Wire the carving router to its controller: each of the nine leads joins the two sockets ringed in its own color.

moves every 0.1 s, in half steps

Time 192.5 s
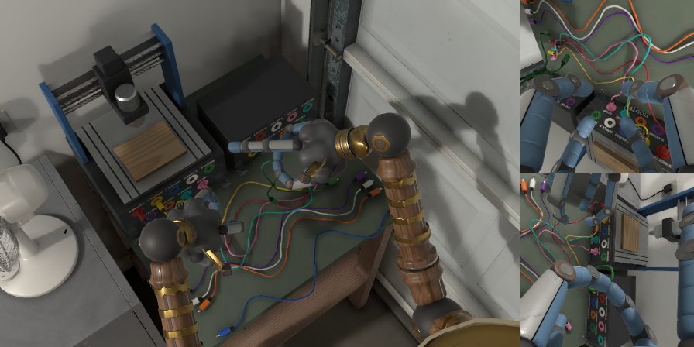C560 R501794426425564519503475597000t500493664i629500671m500508664r385500677e584822344 L467829406528581552505553415062t500541679i541500679m500459679r459500679e470816277

L535520526516480452500
R500498496501500502500 L532520523513480455500
L519512513509488472500
L505504502
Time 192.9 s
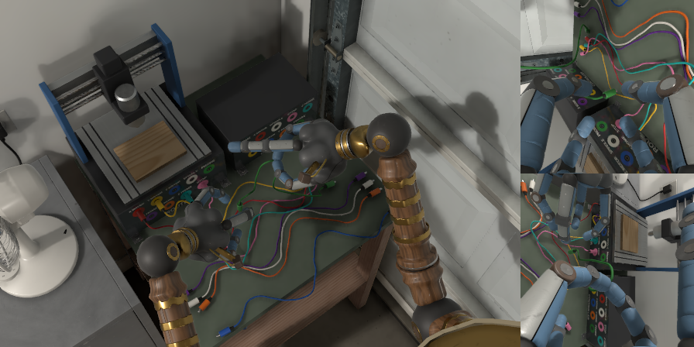C560 R501794425425563519503475597000t500493664i629500671m500508664r385500677e584822344 L474832411543565562532553422062t500541679i541500679m500459679r459500679e474820273

hold
hold
hold
hold
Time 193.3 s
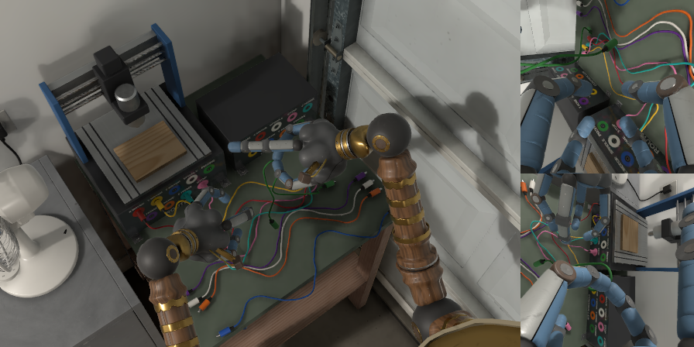C560 R501794425425563519503475597000t500493664i629500671m500508664r385500677e584822344 L474832411543565563532554422062t500541679i541500679m500459679r459500679e474820273

hold
hold
hold
hold
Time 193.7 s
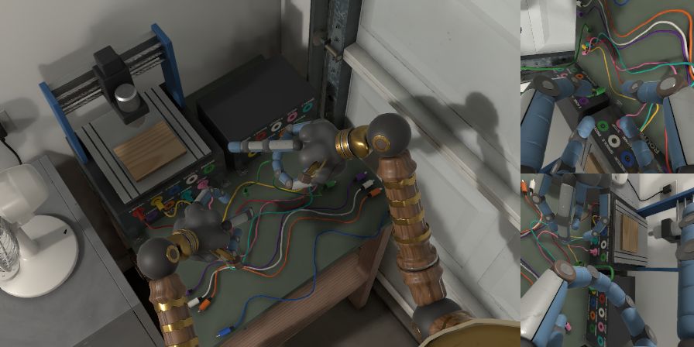C560 R501794425425563519503475597000t500493664i629500671m500508664r385500677e584822344 L474832411543565563532554422062t500541679i541500679m500459679r459500679e474820273

hold
hold
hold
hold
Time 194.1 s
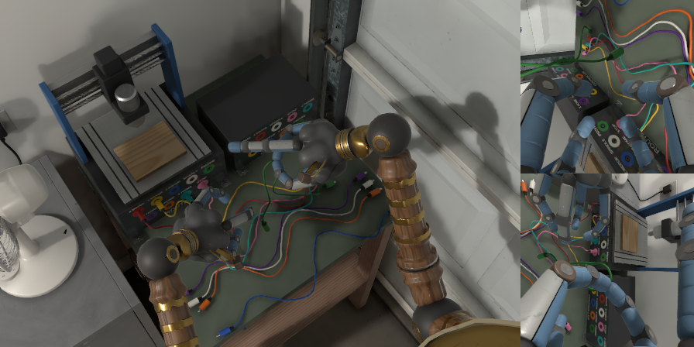C560 R501794425425563519503475597000t500493664i629500671m500508664r385500677e584822344 L474832411543565563532554422062t500541679i541500679m500459679r459500679e474820273

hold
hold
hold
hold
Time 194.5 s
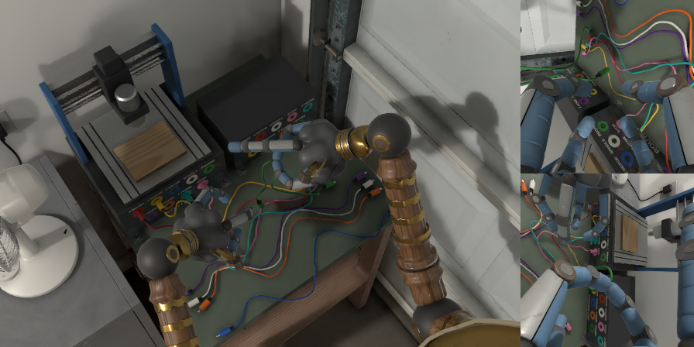C560 R501794425425563519503475597000t500493664i629500671m500508664r385500677e584822344 L474832411543565563532554422062t500541679i541500679m500459679r459500679e474820273

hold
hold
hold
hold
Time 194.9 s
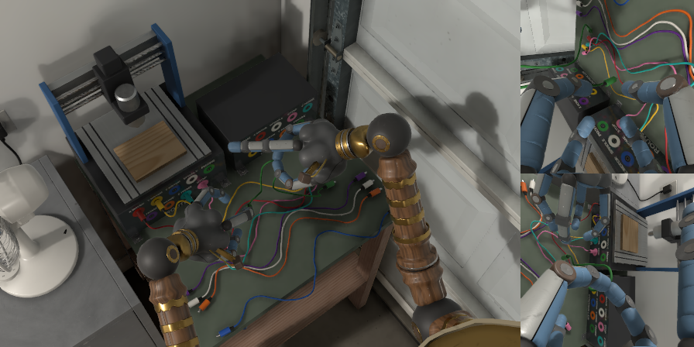C560 R501794425425563519503475597000t500493664i629500671m500508664r385500677e584822344 L474832411543565563532554422062t500541679i541500679m500459679r459500679e474820273

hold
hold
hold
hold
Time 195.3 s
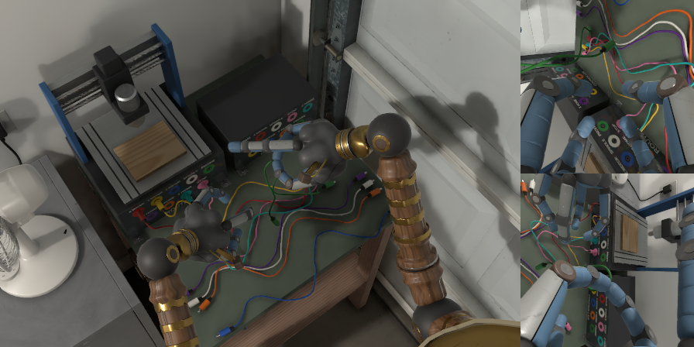C560 R501794425425563519503475597000t500493664i629500671m500508664r385500677e584822344 L474832411543565563532554422062t500541679i541500679m500459679r459500679e474820273

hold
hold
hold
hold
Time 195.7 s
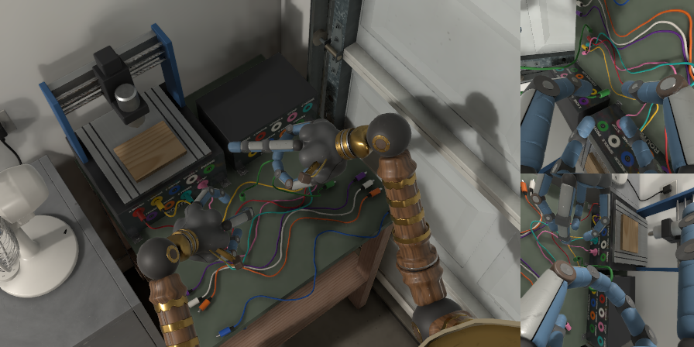C560 R501794425425563519503475597000t500493664i629500671m500508664r385500677e584822344 L474832411543565563532554422062t500541679i541500679m500459679r459500679e474820273

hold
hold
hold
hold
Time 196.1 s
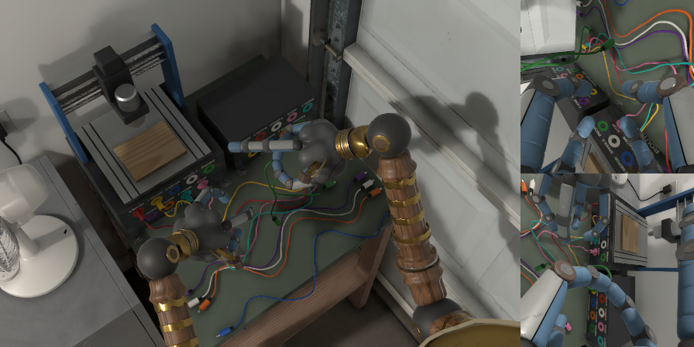C560 R501794425425563519503475597000t500493664i629500671m500508664r385500677e584822344 L474832411543565563532554422062t500541679i541500679m500459679r459500679e474820273

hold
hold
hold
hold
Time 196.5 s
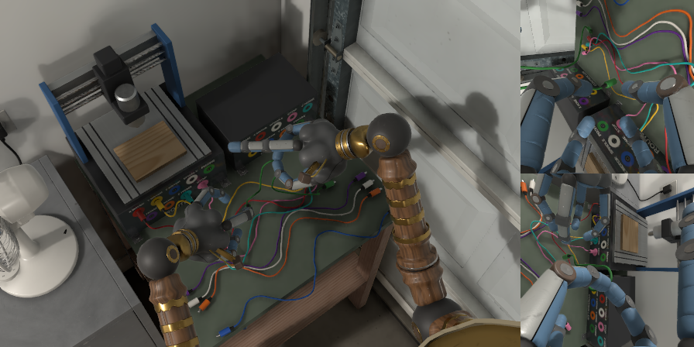C560 R501794425425563519503475597000t500493664i629500671m500508664r385500677e584822344 L474832411543565563532554422062t500541679i541500679m500459679r459500679e474820273

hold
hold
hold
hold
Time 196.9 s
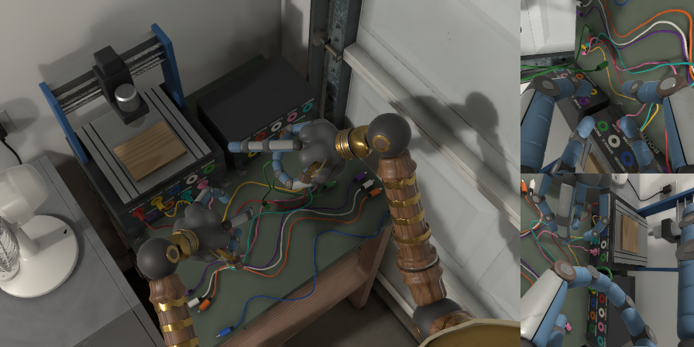C560 R501794425425563519503475597000t500493664i629500671m500508664r385500677e584822344 L474832411543565563532554422062t500541679i541500679m500459679r459500679e474820273

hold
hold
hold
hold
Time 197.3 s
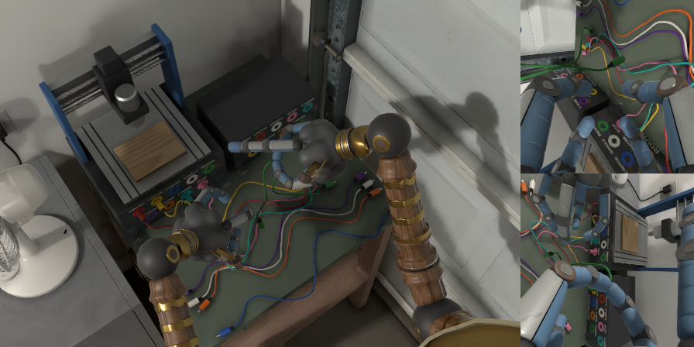C560 R501794425425563519503475597000t500493664i629500671m500508664r385500677e584822344 L474832411543565563532554422062t500541679i541500679m500459679r459500679e474820273

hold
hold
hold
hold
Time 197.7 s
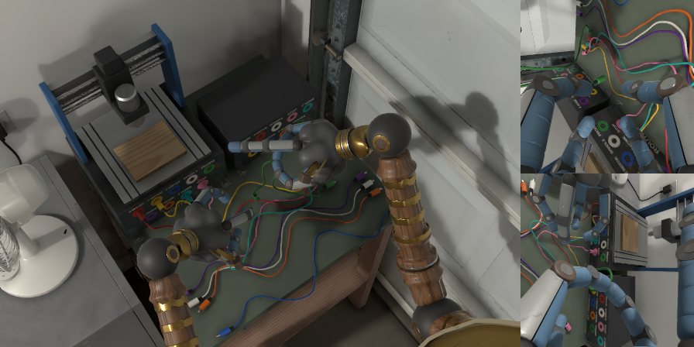C560 R501794425425563519503475597000t500493664i629500671m500508664r385500677e584822344 L474832411543565563532554422062t500541679i541500679m500459679r459500679e474820273

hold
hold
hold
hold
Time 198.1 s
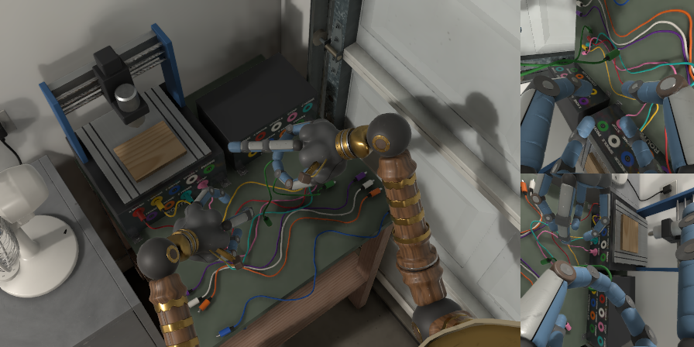C560 R501794425425563519503475597000t500493664i629500671m500508664r385500677e584822344 L474832411543565563532554422062t500541679i541500679m500459679r459500679e474820273

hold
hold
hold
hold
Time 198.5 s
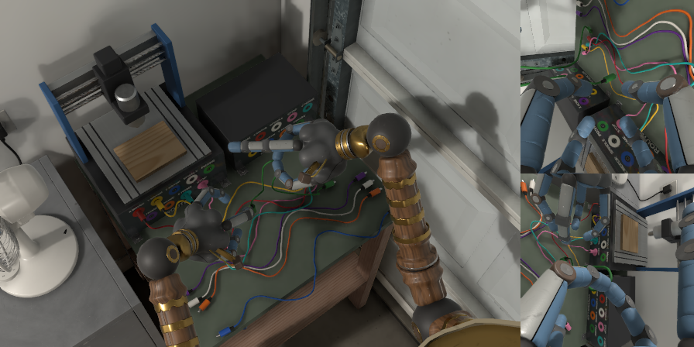C560 R501794425425563519503475597000t500493664i629500671m500508664r385500677e584822344 L474832411543565563532554422062t500541679i541500679m500459679r459500679e474820273

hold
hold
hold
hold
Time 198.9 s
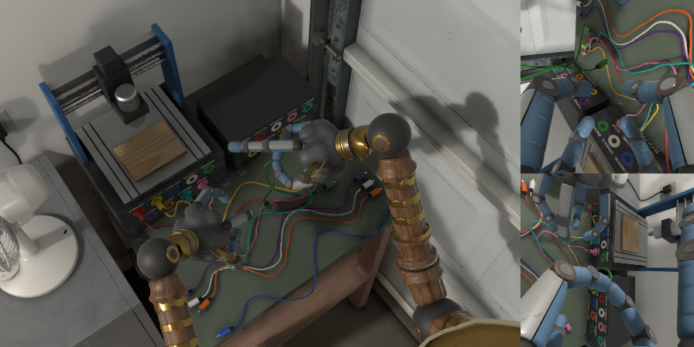C560 R501794425425563519503475597000t500493664i629500671m500508664r385500677e584822344 L474832411543565563532554422062t500541679i541500679m500459679r459500679e474820273

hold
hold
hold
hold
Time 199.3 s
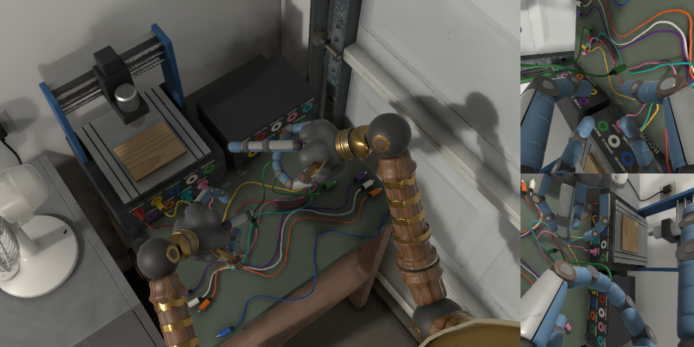C560 R501794425425563519503475597000t500493664i629500671m500508664r385500677e584822344 L474832411543565563532554422062t500541679i541500679m500459679r459500679e474820273

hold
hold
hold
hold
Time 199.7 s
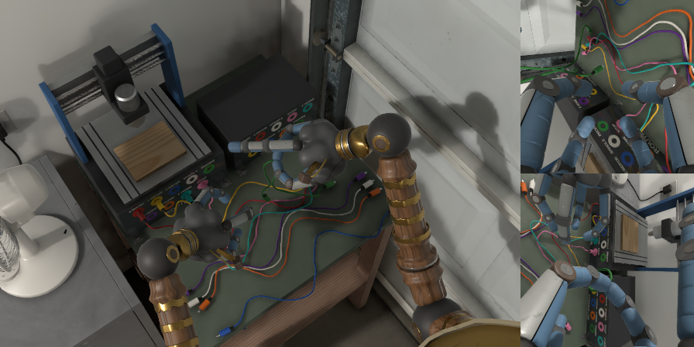C560 R501794425425563519503475597000t500493664i629500671m500508664r385500677e584822344 L474832411543565563532554422062t500541679i541500679m500459679r459500679e474820273

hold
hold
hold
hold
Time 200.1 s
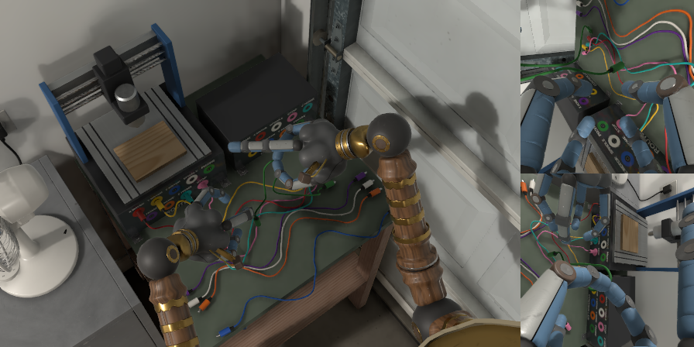C560 R501794425425563519503475597000t500493664i629500671m500508664r385500677e584822344 L474832411543565563532554422062t500541679i541500679m500459679r459500679e474820273

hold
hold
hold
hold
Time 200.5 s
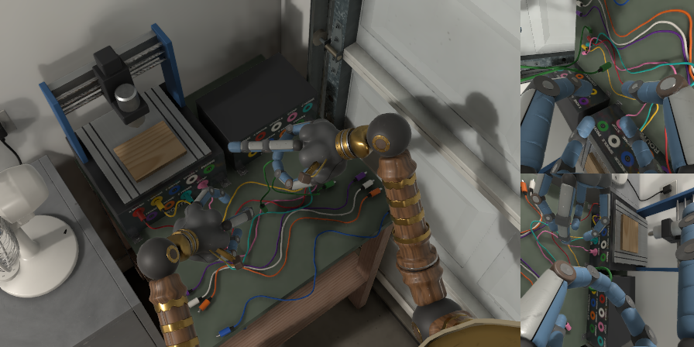C560 R501794425425563519503475597000t500493664i629500671m500508664r385500677e584822344 L474832411543565563532554422062t500541679i541500679m500459679r459500679e474820273

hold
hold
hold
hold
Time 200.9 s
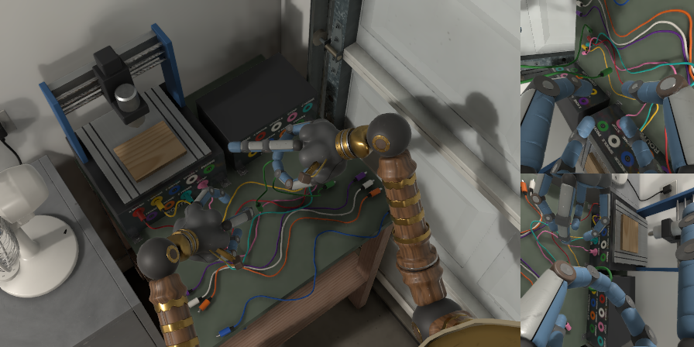C560 R501794425425563519503475597000t500493664i629500671m500508664r385500677e584822344 L474832411543565563532554422062t500541679i541500679m500459679r459500679e474820273

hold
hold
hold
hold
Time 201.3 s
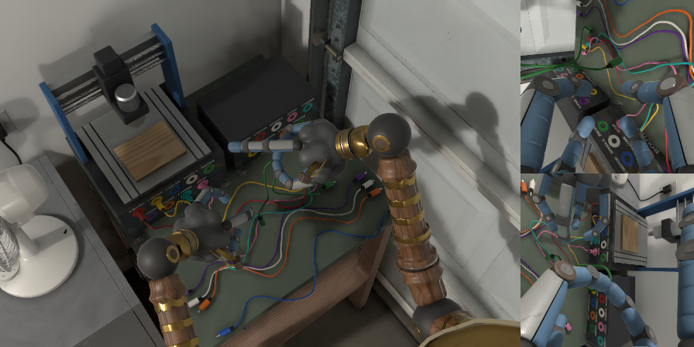C560 R501794425425563519503475597000t500493664i629500671m500508664r385500677e584822344 L474832411543565563532554422062t500541679i541500679m500459679r459500679e474820273

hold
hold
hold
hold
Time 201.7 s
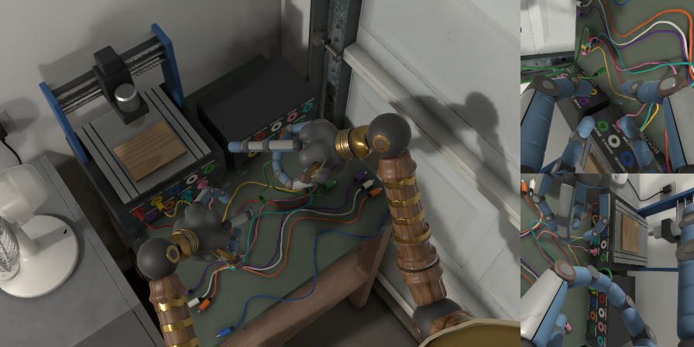C560 R501794425425563519503475597000t500493664i629500671m500508664r385500677e584822344 L474832411543565563532554422062t500541679i541500679m500459679r459500679e474820273

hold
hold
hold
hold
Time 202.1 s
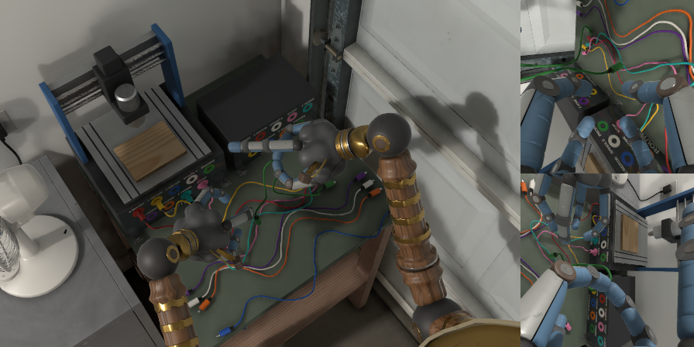C560 R501794425425563519503475597000t500493664i629500671m500508664r385500677e584822344 L474832411543565563532554422062t500541679i541500679m500459679r459500679e474820273

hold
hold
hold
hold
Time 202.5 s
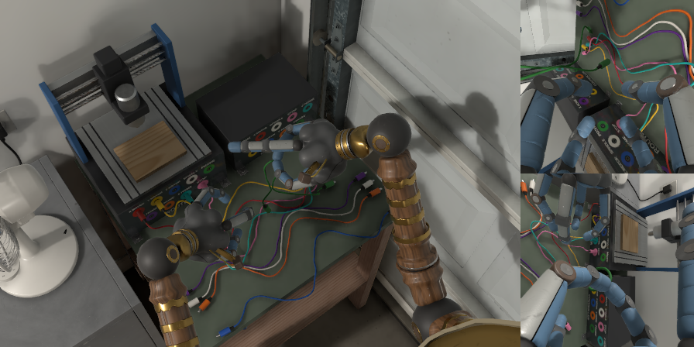C560 R501794425425563519503475597000t500493664i629500671m500508664r385500677e584822344 L474832411543565563532554422062t500541679i541500679m500459679r459500679e474820273

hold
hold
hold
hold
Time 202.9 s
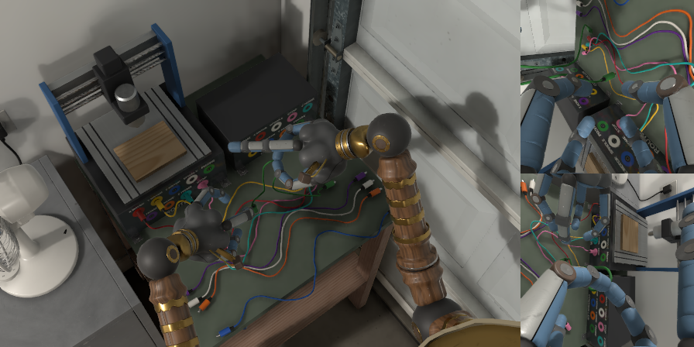C560 R501794425425563519503475597000t500493664i629500671m500508664r385500677e584822344 L474832411543565563532554422062t500541679i541500679m500459679r459500679e474820273

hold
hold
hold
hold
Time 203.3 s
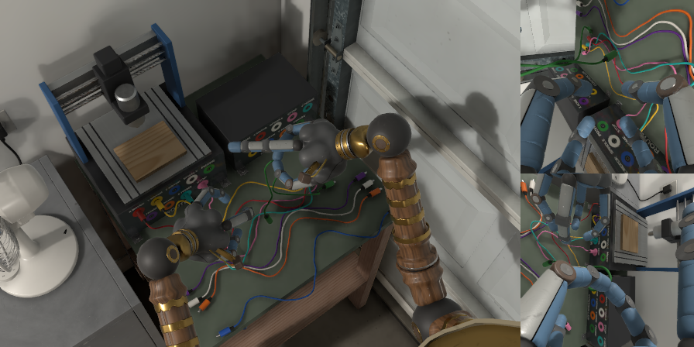C560 R501794425425563519503475597000t500493664i629500671m500508664r385500677e584822344 L474832411543565563532554422062t500541679i541500679m500459679r459500679e474820273

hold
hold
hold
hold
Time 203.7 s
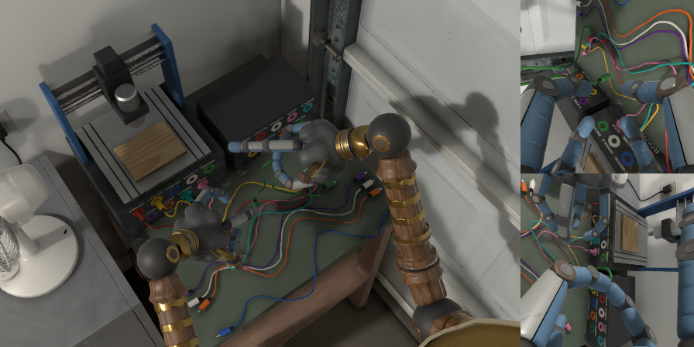C560 R501794425425563519503475597000t500493664i629500671m500508664r385500677e584822344 L474832411543565563532554422062t500541679i541500679m500459679r459500679e474820273

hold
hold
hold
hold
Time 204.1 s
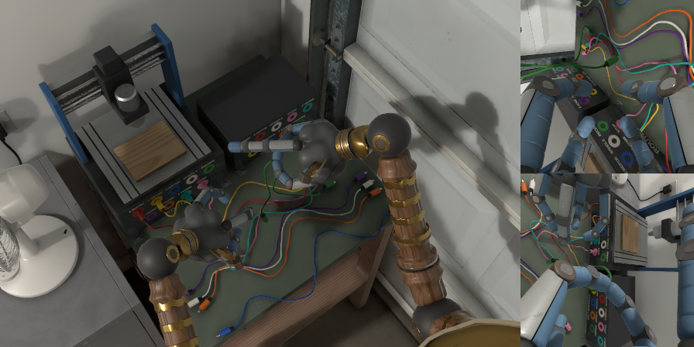C560 R501794425425563519503475597000t500493664i629500671m500508664r385500677e584822344 L474832411543565563532554422062t500541679i541500679m500459679r459500679e474820273

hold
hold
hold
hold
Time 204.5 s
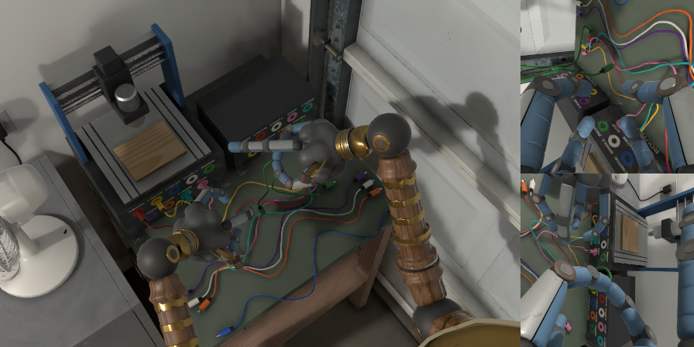C560 R501794425425563519503475597000t500493664i629500671m500508664r385500677e584822344 L474832411543565563532554422062t500541679i541500679m500459679r459500679e474820273

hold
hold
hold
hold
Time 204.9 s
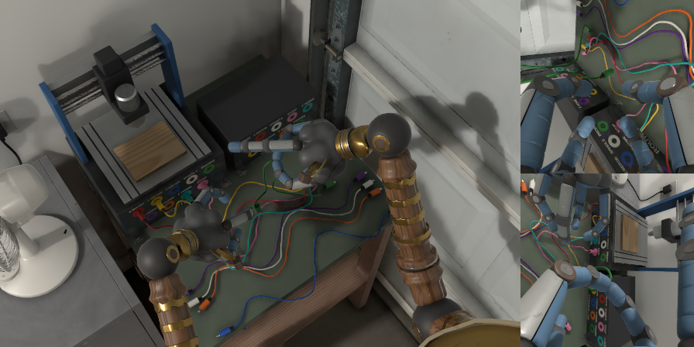C560 R501794425425563519503475597000t500493664i629500671m500508664r385500677e584822344 L474832411543565563532554422062t500541679i541500679m500459679r459500679e474820273

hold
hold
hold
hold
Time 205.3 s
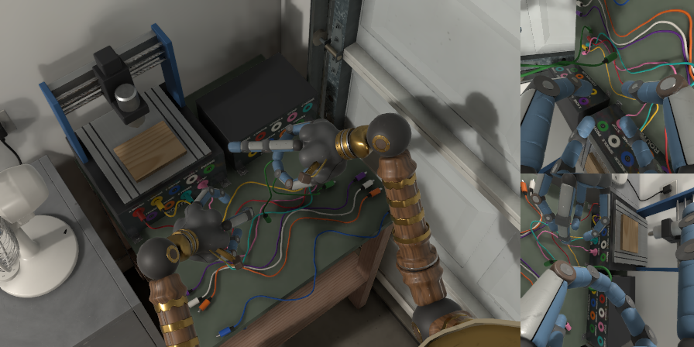C560 R501794425425563519503475597000t500493664i629500671m500508664r385500677e584822344 L474832411543565563532554422062t500541679i541500679m500459679r459500679e474820273

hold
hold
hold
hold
